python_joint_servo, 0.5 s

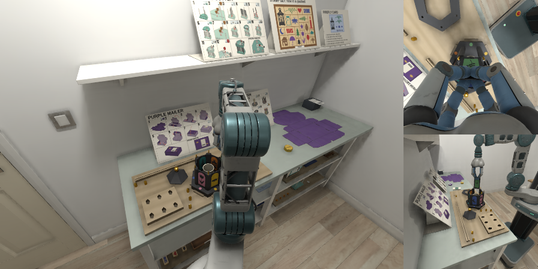R joints 53 -12 -2 101 0 81 -135, 397 -340 266, 0 0 -100, -6 100 0, 5, tips 0 -12 156, 11 0 158, 0 12 157, -12 0 157. Torso joints 583. Base. Camera 8 107 752, 63 -52 -58, -64 -77 0
arm.servo_j([0.930, -0.214, -0.032, 1.766, -0.001, 1.411, -2.350])
arm.gripper.move(0.005)
arm.move_thumb(0.000, -0.012, 0.156)
arm.move_index(0.011, 0.000, 0.158)
arm.move_middle(0.000, 0.012, 0.157)
arm.move_ring(-0.012, 0.000, 0.157)
torso.move(0.583)
base.move(0.000, 0.000, 0.000)

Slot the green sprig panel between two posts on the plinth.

arm.servo_j([0.931, -0.216, -0.029, 1.786, -0.001, 1.388, -2.350])
arm.gripper.move(0.000)
arm.move_thumb(0.000, -0.004, 0.152)
arm.move_index(-0.006, 0.000, 0.148)
arm.move_middle(0.001, -0.002, 0.149)
arm.move_ring(0.002, 0.000, 0.149)
